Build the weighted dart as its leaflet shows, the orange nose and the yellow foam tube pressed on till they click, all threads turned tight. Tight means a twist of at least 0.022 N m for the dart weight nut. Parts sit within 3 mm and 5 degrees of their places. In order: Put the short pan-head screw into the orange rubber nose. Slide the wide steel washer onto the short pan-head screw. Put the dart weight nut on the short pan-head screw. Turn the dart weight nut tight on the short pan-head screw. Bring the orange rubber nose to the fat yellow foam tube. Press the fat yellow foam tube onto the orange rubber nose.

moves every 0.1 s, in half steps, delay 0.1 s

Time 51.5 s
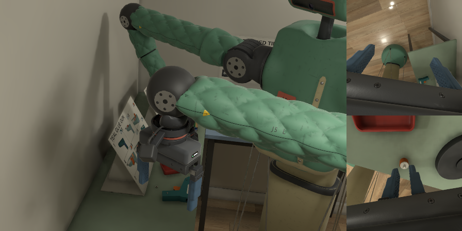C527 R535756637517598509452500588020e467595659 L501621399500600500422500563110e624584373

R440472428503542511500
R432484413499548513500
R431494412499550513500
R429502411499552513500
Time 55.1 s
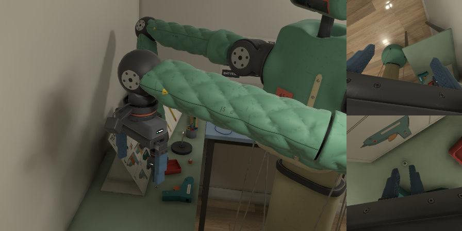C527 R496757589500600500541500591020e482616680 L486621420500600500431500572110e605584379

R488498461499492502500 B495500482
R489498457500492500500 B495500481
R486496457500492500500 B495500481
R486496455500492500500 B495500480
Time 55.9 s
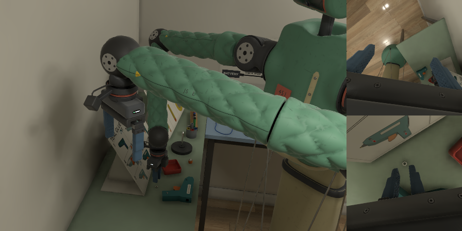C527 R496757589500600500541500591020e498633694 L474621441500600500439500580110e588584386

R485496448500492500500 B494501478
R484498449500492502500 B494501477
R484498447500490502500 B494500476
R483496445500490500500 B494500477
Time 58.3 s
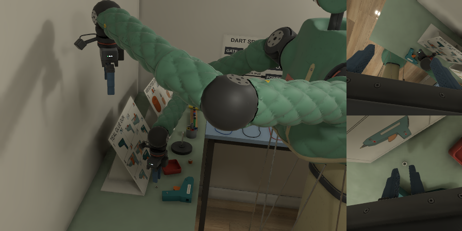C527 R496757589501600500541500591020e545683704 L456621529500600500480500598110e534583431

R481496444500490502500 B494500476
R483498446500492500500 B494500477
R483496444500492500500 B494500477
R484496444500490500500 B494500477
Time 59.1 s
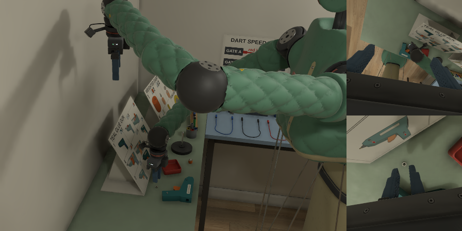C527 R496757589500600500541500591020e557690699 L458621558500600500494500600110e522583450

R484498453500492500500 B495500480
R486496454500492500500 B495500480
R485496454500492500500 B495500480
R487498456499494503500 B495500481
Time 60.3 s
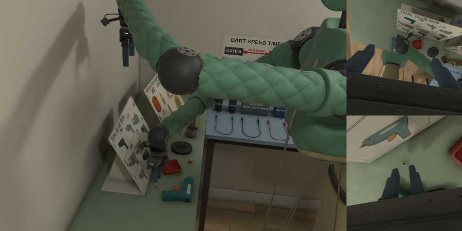C527 R496757589500600500541500591020e568694693 L466621590500600500510500600110e511583473

R492496472500496500500 B497500488
R491496475500496500500 B497500489
R493498474500496500500 B497500489
R494496476500496500500 B498500490
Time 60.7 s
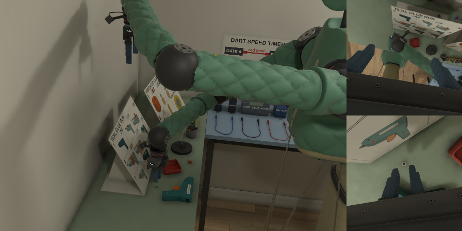C527 R496757589500600500542500591020e571694691 L468621597500600500513500599110e510583478

R495498480500496500500 B498500491
R496498481500496500500 B498500492
R497498483 B498500493
R496496486501498502500 B498500494
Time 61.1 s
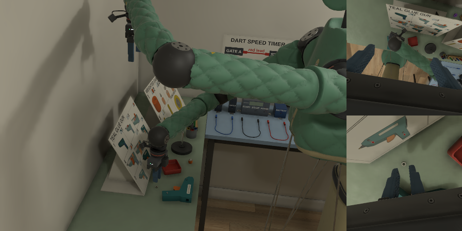C527 R496757590500600500542500591020e573694690 L470621602500600500516500599110e508583483

R498496489 B499500495
R498496489500498500500 B499500496
R498498492 B499500497
R499498494 B499500498
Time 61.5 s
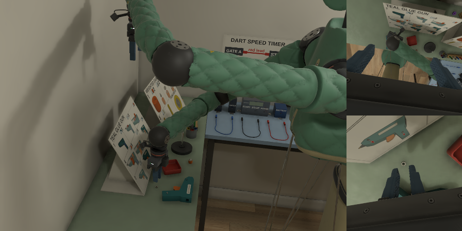C527 R496757590500600500542500591020e574694689 L471621605500600500518500598110e508583485

R501496494 B500500498
R502496496
hold
hold
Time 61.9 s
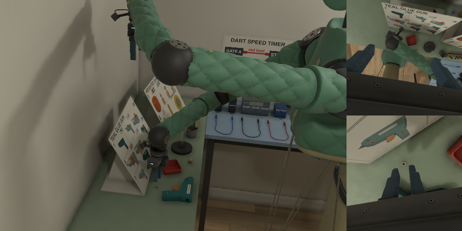C527 R496757590500600500542500591020e574694689 L472621606500600500518500598110e507583486

hold
R503510498
R503526498
R503534498500502500500
R503534498
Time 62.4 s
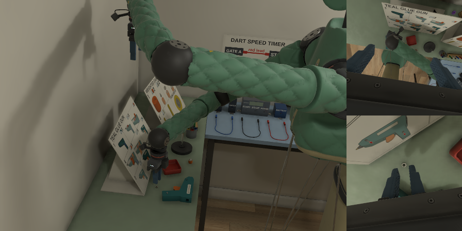C527 R496760589500600500542500591020e575695688 L472621606500600500518500598110e507583486

R503526498
R503520501
hold
hold
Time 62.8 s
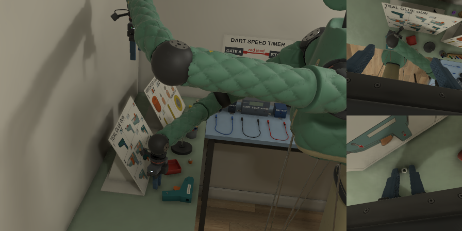C527 R496766589500600500543500590020e576698686 L472621606500600500518500598110e507583486

hold
R502498499
hold
R500498500
R501498502
hold
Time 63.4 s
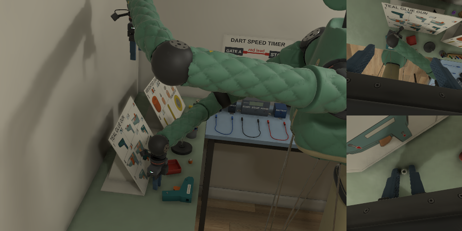C527 R496767589500600500543500590020e576698686 L472621606500600500518500598110e507583486

hold
hold
R502496499501502502480
hold
R502498499500500500500
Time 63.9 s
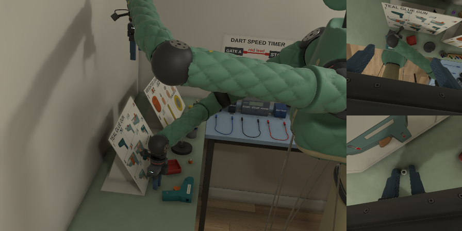C527 R496767589500600500544500590020e576698686 L472621606500600500518500598110e507583486

hold
hold
hold
R503486501
R503462501
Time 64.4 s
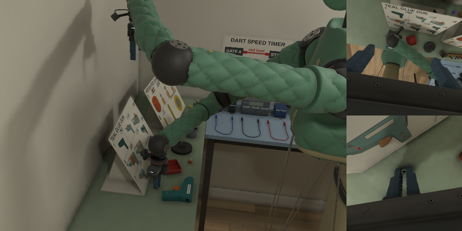C527 R496767589500600500544500590009e576698686 L472621606500600500518500598110e507583486

R513446513500494500500
R527446532500482500500
R547456553500472500500
R562464572500466500500
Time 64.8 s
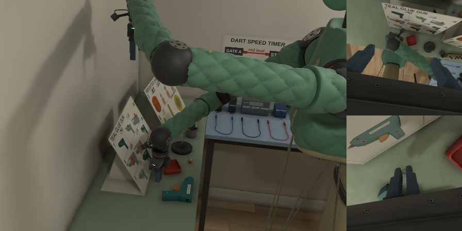C527 R499758593499600500538500592009e576694692 L472621606500600500518500598110e507583486

R569474584499462498500
R570484586499460498500
R572490585500460500500
R571496583500460500500
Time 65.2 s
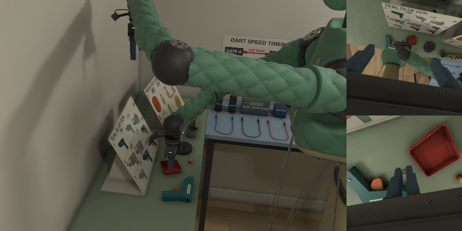C527 R512752610499600500511500599009e587686711 L472621606500600500518500598110e507583486

R571500583501460497500
R572504585501460497500
R565508575500464500500
R557516566500472500500
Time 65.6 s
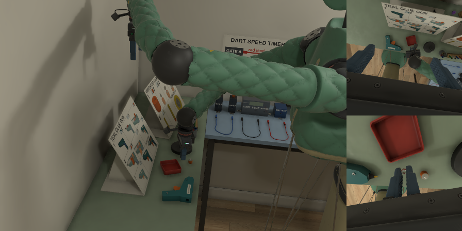C527 R527752628500600500481500598009e601677729 L472621607500600500518500598110e507583486

R540520546500482500500
R520528521
R507524503502498499500
R501510497
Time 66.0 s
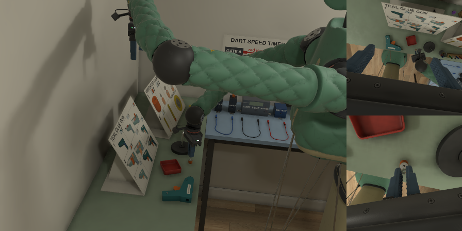C527 R536758639499600499467501594009e611673736 L472621607500600500518500598110e507583486

hold
hold
hold
hold
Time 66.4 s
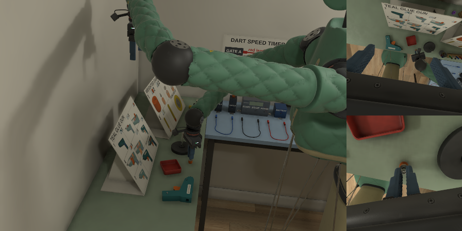C527 R536759639500600500467500594009e611674736 L472621606500600500518500598110e507583486

hold
hold
R501496497
hold
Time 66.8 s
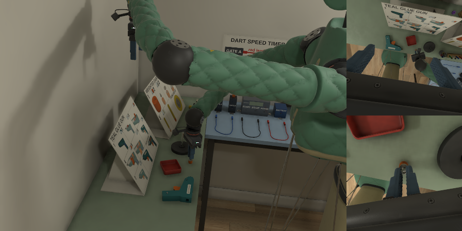C527 R536759639500600500467500594009e611674736 L472621607500600500518500598110e507583486

hold
hold
R503500498
R503504498
R503506498
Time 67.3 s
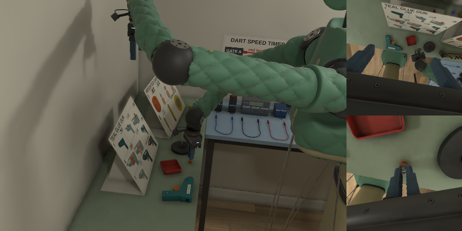C527 R536759639500600500467500594009e611674736 L472621607500600500518500598110e507583486

R501506497
R501506497
R501504497500506500500
R502504499498546501500 L502498496
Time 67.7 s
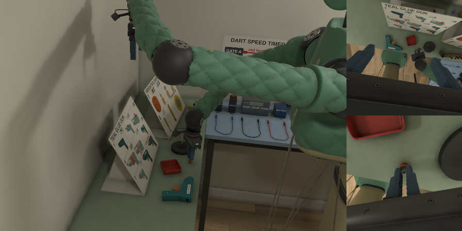C527 R536761639500600500467500595009e611674735 L472621606500600500518500598110e507583486

R502504499500588500500
R503504498500608500500
R503504498500612500500
R503504498500612500500
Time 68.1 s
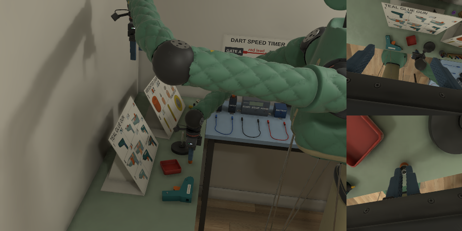C527 R536761639500600499530501595009e615679734 L472621606500600500518500598110e507583486

R503504498502612499500
R503504498502612499500
R503504498500612500500
R503504498500612500500
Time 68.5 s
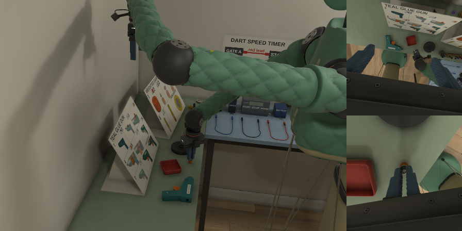C527 R536761639500600500591500541009e621688730 L472621606500600500518500598110e507584486

R503504498502612499500
R503504498502614499500
R503504498500616500500
R503504498500614500500
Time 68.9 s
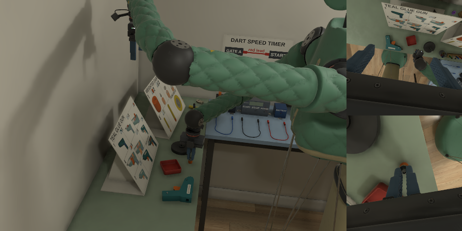C527 R536761639500600500591500460009e627697725 L472621606500600500518500598110e507584486

R503504498502610499500
R503504498502614499500
R503504498500606500500
R504504500500566500500
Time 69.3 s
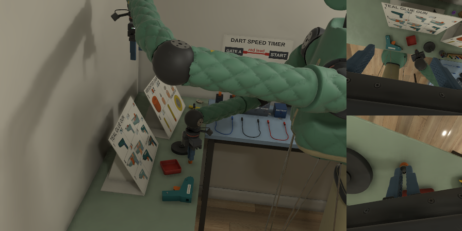C527 R536761639501600500532500405009e634708717 L472621606500600500518500598110e507584486

hold
R503504498502504499500
R502504499502502499500
hold
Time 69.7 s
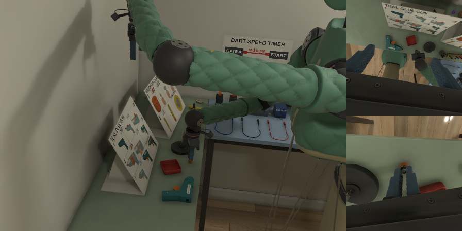C527 R536761639501600500513500401009e638712713 L472621606500600500518500598110e507584486

R503504498
R503500498
R503476498501498502500
R501446497500490504500
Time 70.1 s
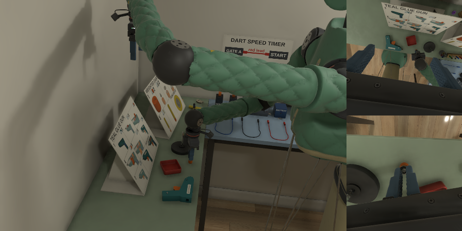C527 R536761639501600500513500401009e637712713 L472621606500600500518500598110e507584486

R493434493498458520500
R486444490497424537500
R483454487500408549500
R480454487505406558500
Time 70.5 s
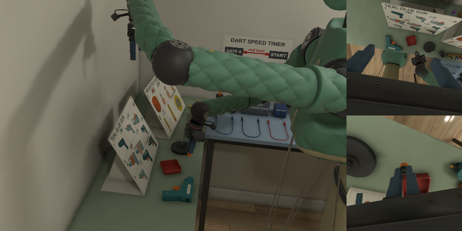C527 R534749638483598496549505413009e638705721 L472621606500600500518500598110e507583486

R481456484514412560500
R481458484520418558500
R482458483526422557500
R483458484530428556500 L501500494501500502460
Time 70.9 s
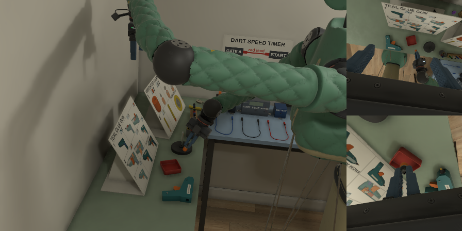C527 R529740635449585484582542461009e644692733 L472621606500600500518500598110e507584486

R483458484537434555500 L513516490507500507460
R485460483540438553500 L524534485513500518460
R486458481545440550500 L524548482526500534460
R487458482546444547500 L520550487537498545464
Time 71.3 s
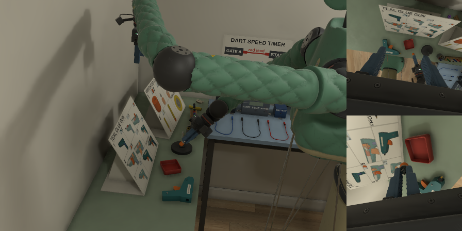C527 R525732632429566475564575516009e646683740 L475627605490599507518495598069e508586480

R487460482546448544500 L519550488547494549500
R488462484548450543500 L521552489550492547500
R489466486546452540500 L524558490551490541500e524586417
R490468485542454537500 L529562489553486536500e526584428
